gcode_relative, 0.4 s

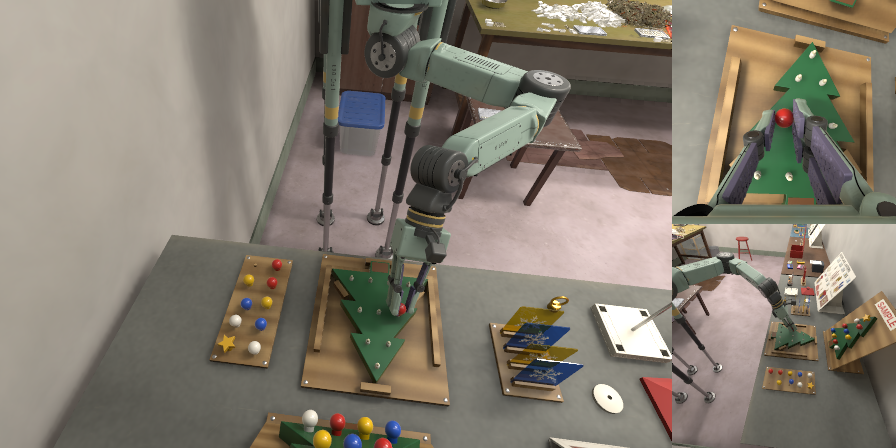R 819 -51 829, 51 -19 -84, -7 -98 18, 20. Camera 1128 -213 1392, -66 7 -74, 6 100 4

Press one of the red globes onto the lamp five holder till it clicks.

G91 G1 X0.1 Y0.1 Z-17.0 A0.0 B0.0 C0.0 S0.5
